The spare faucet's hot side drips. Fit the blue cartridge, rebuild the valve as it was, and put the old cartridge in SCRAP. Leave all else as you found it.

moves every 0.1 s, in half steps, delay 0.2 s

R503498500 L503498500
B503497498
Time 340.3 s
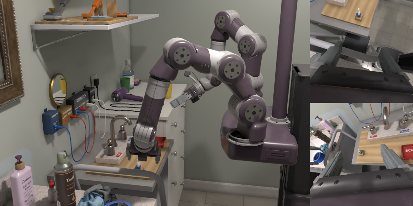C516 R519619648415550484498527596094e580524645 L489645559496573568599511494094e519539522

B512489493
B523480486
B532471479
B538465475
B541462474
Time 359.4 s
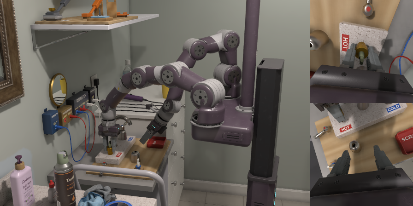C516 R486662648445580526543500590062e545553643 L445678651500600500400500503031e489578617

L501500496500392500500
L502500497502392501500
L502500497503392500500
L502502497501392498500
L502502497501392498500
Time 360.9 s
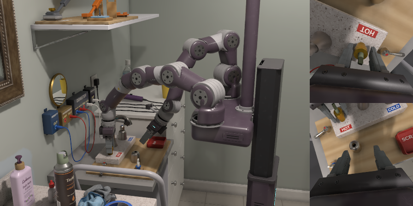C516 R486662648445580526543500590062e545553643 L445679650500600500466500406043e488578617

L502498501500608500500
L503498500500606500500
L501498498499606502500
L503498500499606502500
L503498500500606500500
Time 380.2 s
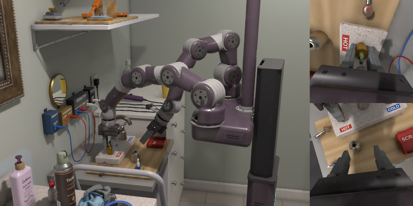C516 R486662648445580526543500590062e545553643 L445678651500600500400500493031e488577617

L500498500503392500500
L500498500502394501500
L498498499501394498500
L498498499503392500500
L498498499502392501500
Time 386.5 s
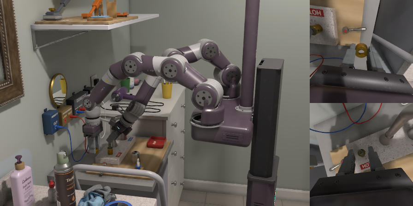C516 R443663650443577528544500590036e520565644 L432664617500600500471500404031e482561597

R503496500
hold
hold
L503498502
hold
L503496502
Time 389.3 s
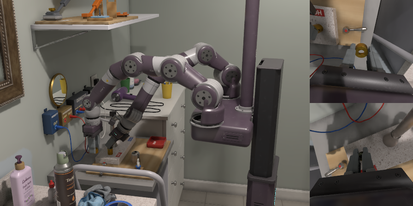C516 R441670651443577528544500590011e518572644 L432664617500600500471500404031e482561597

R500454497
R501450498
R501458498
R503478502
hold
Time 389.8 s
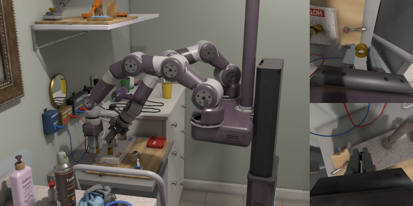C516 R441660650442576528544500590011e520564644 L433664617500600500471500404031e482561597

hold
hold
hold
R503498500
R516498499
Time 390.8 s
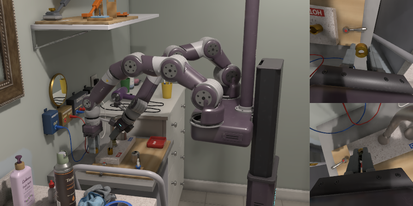C516 R454659649441576528544501590011e528559643 L432664617500600500471500404031e482561597

R600502507501506498500
R596506526501510498500
R589512548500516497500
R573516571500522497500
R556518588500524500500e506508533
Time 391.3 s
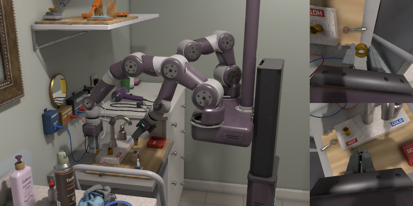C516 R478660652443576531548500588011e542554644 L432664617500600500471500404031e482561597

R545520595502528501500e492512536
R537520597503528500500e484510537
R536520599501528498500e477512543 Le499502502
R535520596500528500500e482514546
R533518592502528501500
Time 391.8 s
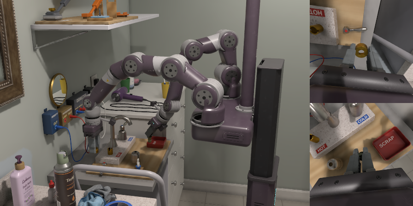C516 R492666679454577544569500572011e541556655 L432664617500600500471500404031e482561598

R530514580503524500500
R524510560501518498500
R516506536500512500500
R508502516
hold
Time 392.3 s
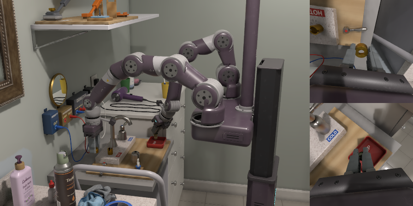C516 R498670698463577552581500558011e540560665 L432664617500600500471500404031e482561597

hold
hold
hold
R501514498
R502528497e480526501
R501528498e478524504
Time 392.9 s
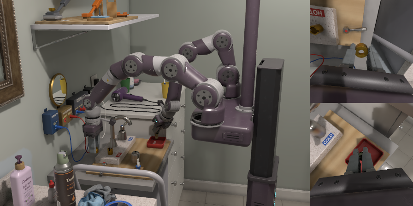C516 R499672699463577553582500557011e539561665 L432664617500600500471500404031e482561597

R503522500
R503514500
R504510498502500501527
R503506500
R503504500
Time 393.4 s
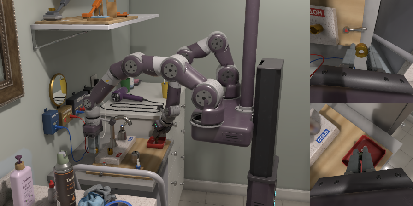C516 R499678698463577553582500557011e536567665 L432664617500600500471500404031e482561597

hold
hold
L503498500
hold
hold
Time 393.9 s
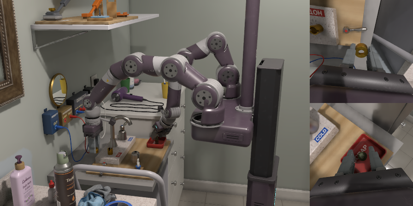C516 R499679698463576553582500557038e536567665 L432664617500600500471500404031e482561597

hold
R505472493
R507448483
R504440459
R498444437
R486466419
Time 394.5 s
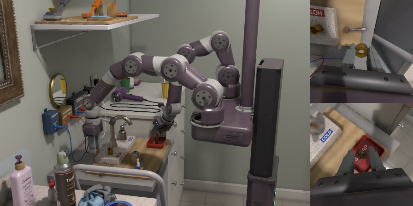C516 R500668692463576553582500557038e538559661 L432664617500600500471500404031e482561597

R477488408
R472498404
R470498403
R471498402
R474498401500498500500
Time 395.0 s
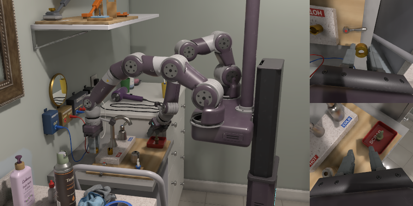C516 R492665666463576553582500557038e535556643 L432664617500600500471500404031e482561597

R474500401500492500500
R471500402500486500500
R471504402497478500500
R473506406497470500500
R478506416498466499500
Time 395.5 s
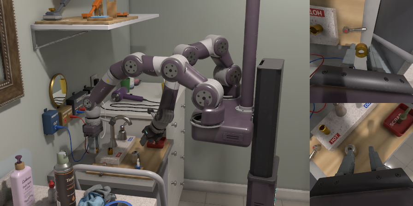C516 R485666639457576548574500567038e534559627 L432664617500600500471500404031e482561597

R481506426498464499500
R484506435499464502500
R487506442499466502500
R491504454497474500500
R493502468497482500500
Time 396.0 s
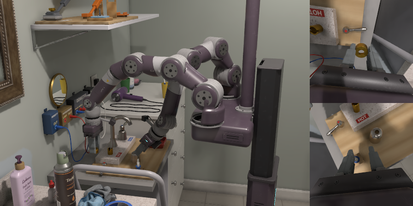C516 R480668620444576533550499587038e536562620 L432664617500600500471500404031e482561597

R499500484500490500500
R502498497500496500500
hold
R502498501
R502500501
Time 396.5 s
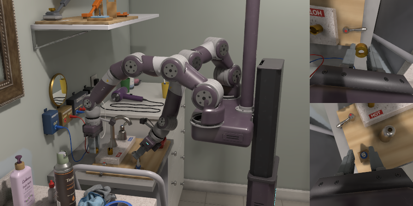C516 R479668617442576529544500590038e537562620 L432664617500600500471500404031e482561597

R499514504
R497530508
R497536508
R497536505
R500530503
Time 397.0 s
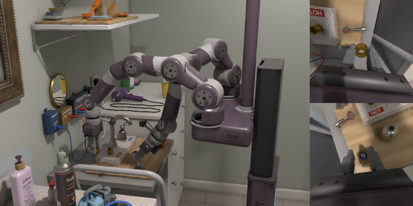C516 R478674618442576529544500590038e535568620 L432664617500600500471500404031e482561597

R503520502
R503510500
R503504502498500499462
R502500501
R502500501
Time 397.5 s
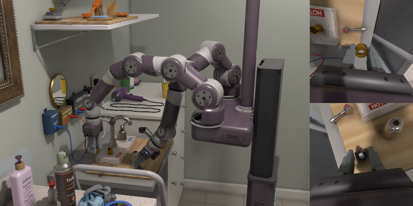C516 R477679619443577528544500590015e534572619 L432664617500600500471500404031e482561597

R503500500
hold
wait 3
R502480501
R502458501
R502438504
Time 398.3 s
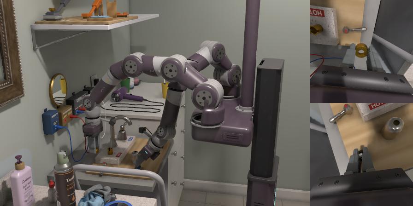C516 R477678618442577528544500590011e534571620 L432664617500600500471500404031e482562597

R497428508
R470440528
R443458550
R432478562
R427488566500500503500
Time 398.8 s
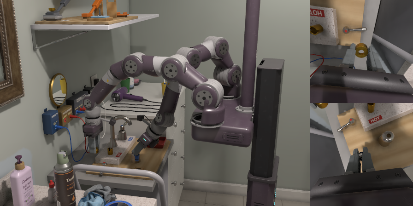C516 R473664623443577528544500590011e533558626 L433664617500600500471500404031e482561597

R426492568
R427494566
R431496564
R433500561
R447504548
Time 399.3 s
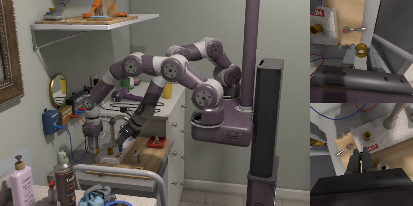C516 R450661643443577528544500590011e523561638 L432664617500600500471500404031e482561597

R464506534
R485502518
R498498506
hold
hold
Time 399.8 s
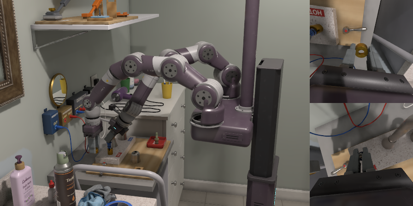C516 R441662651442576528544500590011e518565644 L432664617500600500471500404031e482561597

R504510501
R504522501
R504524501
R506530502
R504538501
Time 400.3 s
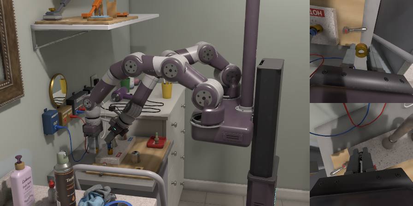C516 R441664651441575529544500590011e518567643 L433663617500600500471500404031e482561597

R504544501
R496502502500500500500
R497502500
hold
hold
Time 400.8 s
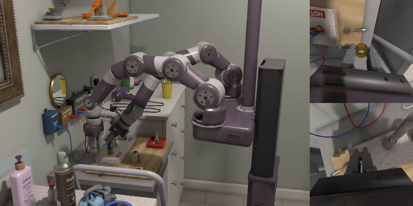C516 R439664651440574529544501590011e518568643 L432664617500600500471500404031e482562597

hold
R513498502500498497500
R516494501
R512494501500500497500
hold
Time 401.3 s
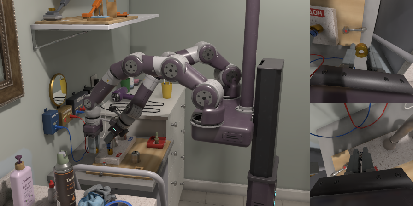C516 R441664651440575529544500590011e519567643 L432664617500600500471500404031e482561597

R504498501
hold
hold
R502502501
R502506501
R503508502
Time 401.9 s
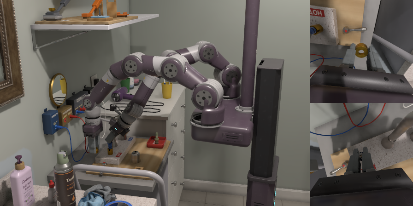C516 R442664651441576529544500590011e519566643 L432664617500600500471500404031e482561597

R504508501
R504508498
hold
hold
R506498499
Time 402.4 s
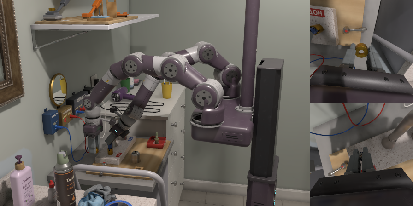C516 R441666651441575529544500590011e518568643 L432664617500600500471500404031e482561597

hold
R504500498
R504506498
R507514497
R507516497
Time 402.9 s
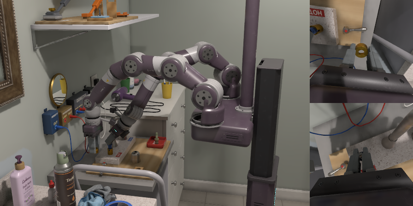C516 R441667651441575529544500590011e518569643 L432664617500600500471500404031e482561597

R504516498
R504522498
R504522498
R506524499
R506528499
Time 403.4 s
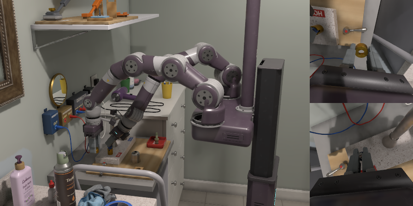C516 R441669651440574530544500590011e518571643 L433664617500600500471500404031e482561597

R504528498
R504524498
hold
R504516498
R504506498
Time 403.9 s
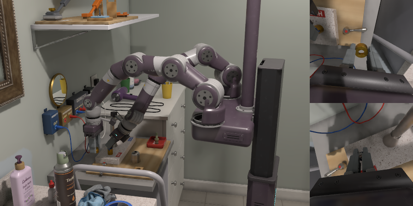C516 R441671651440574530544500590011e518574643 L433664617500600500471500404031e482562598

R504496498
R504494498
hold
hold
hold
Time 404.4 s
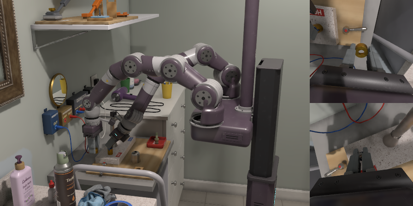C516 R441671651441575529544500590011e518572643 L432664617500600500471500404031e482561597

R505494496500500500527
hold
hold
hold
R503496502
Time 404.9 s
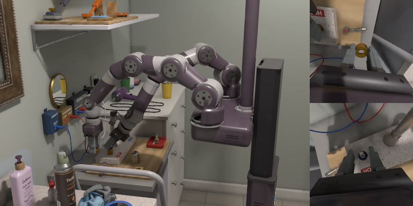C516 R442670650441575529544500590038e518572643 L432664617500600500471500404031e482561597

R514480498
R529464491498500499503
R551458487
R570460488498500499508 L505496503
R585476494500500497500 L513496524
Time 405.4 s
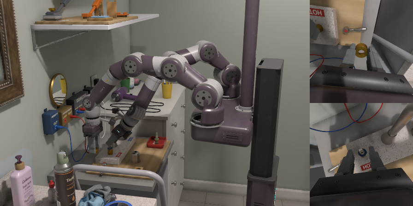C516 R450663648441576528544500590048e522564642 L432664617500600500471500404031e482561597

R593494499499500494506 L520496548
R594502502497500493500 L528494571
R594504502496500495506 L532492586
R591504503498500496500 L533492589502494501500
R584504503499502494503 L531494581502486501500
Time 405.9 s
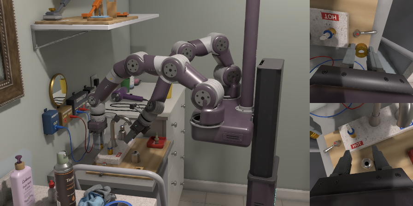C516 R471661647444578526543501590060e535555642 L438663632500600499471499404031e486562606

R566502500 L523498558501478498500
R547502499498500496500 L515498535501470498500
R524502500 L509500521502466501500
R508500499 L507500515502466501500
L506500512501466498500
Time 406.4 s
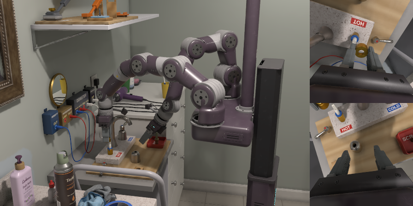C516 R486662648446580525544501590063e543552642 L443663646500600500494500400031e489564614

L506500512501466498500
L508500513500468500500
L506498512500470500500
L506498509502476501500
L504498505502484501500
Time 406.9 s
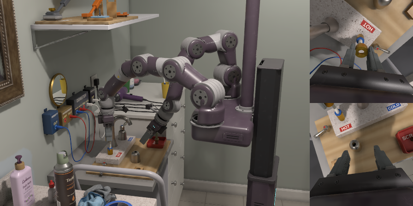C516 R486662648446580525544501590063e543552642 L444663650501600500525500403031e490566616

L503498502
L502498501500498500500
hold
hold
hold
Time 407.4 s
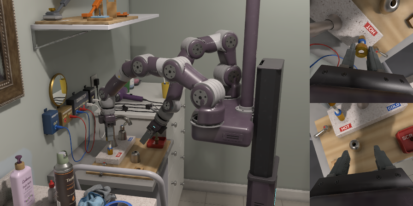C516 R486662648446580525544501590063e543552642 L445663651500600500533500405031e490566616

hold
L502498497
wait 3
L501506498
L502516497
L502526497
L501532498499500502500
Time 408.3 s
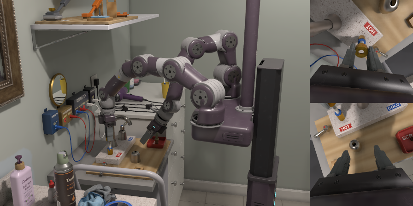C516 R486662648446580525544501590063e543552642 L445665650500600500533500405031e490567616

L500528500
L503522500500500500500
L503518500
L503516500
L501516498
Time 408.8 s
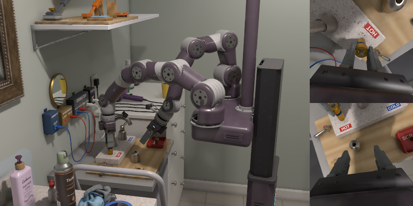C516 R486662648446580525544501590063e543552642 L445673650500600500533500405031e489573617

L501516498
L501516498
hold
hold
R499500502 L500508500
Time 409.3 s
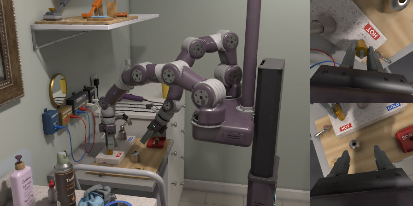C516 R487662647446580525544501590063e543552642 L445674650500600500533500405031e488575617

L498504503
L497502500
L497502498
L499502494
L500502493
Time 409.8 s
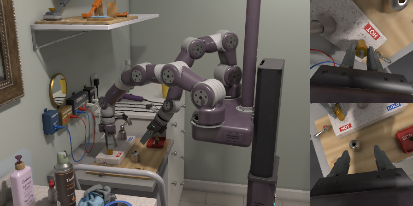C516 R487662648446580525544501590063e543552642 L445674650501600500533499405031e488575617

L503502492
L506502495
L507502497
L507502500
L505502503
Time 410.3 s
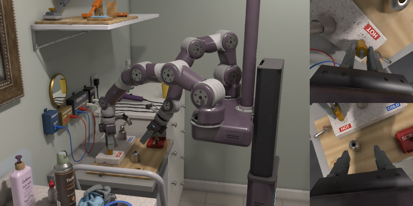C516 R486662648446580525544501590063e543552642 L445674650500600500533500405031e489574617

L502502504
L500502500
L500500497
L501504496
L500508497
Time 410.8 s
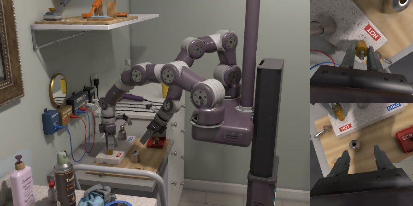C516 R486662648446580525544501590063e543552642 L445675650500600500533500405031e488575617

hold
L500502497
hold
hold
L500502497499546502500
L500502497499592502500
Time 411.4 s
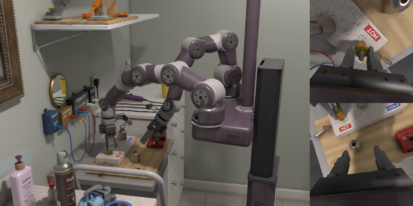C516 R487662648446580525544501590063e543552642 L445676650500600500533500405031e488576617

L500502497499606502500
L500502497499608502500
L500502497499610502500
L500502497499608502500
L500502497500608503500
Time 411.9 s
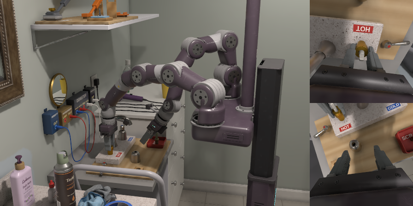C516 R487662648446580525544501590063e543552642 L445676651500600500450500413031e488576617

L500502497500608503500
L500502497498608503500
L500502497498610503500
L500502497499610504500
L500502497500608503500
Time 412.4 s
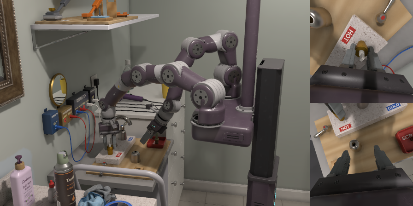C516 R487662648446580525544501590063e543552642 L445676651501600500400501498031e488576617

L500502497500608503500
L500502497499610504500
L500502497499608504500
L500502497500608503500
L500502497500608503500
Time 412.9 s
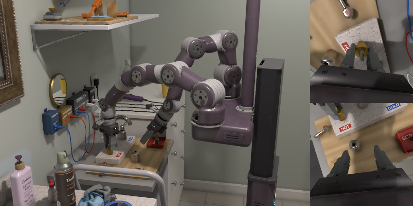C516 R487662648446580525544501590063e543552642 L445676651500600500448500585031e488576617

L500502497500604503500
L500502497500586500500
L500502497500562500512
hold
L500502500500498500500
